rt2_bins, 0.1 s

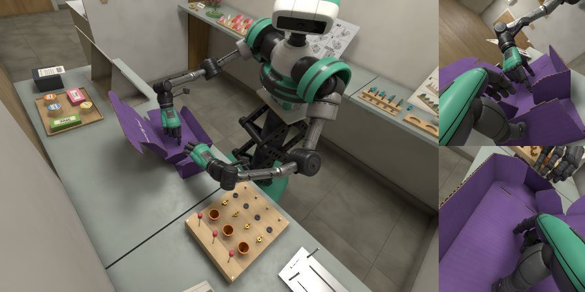R 562 -42 835, 1 0 -100, 0 100 0, 61, tips 15 -6 124, 15 98 125, 6 43 74, -10 40 66, -22 39 59. L 540 155 894, 11 -56 -82, -16 81 -57, 51, tips 15 -14 124, 21 -79 125, 4 -82 125, -13 -83 122, -27 -81 110. Base. Camera 779 671 1574, -37 -57 -73, -89 45 11

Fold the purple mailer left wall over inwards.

0 128 128 128 128 128 128 132 128 128 128 127 129 128 128 128 128 128 128 128 128 128 128 128 129 126 133 129 126 140 128 127 128 128 129 128 129 129 128 128 129 128 128 128 128 128 128 128
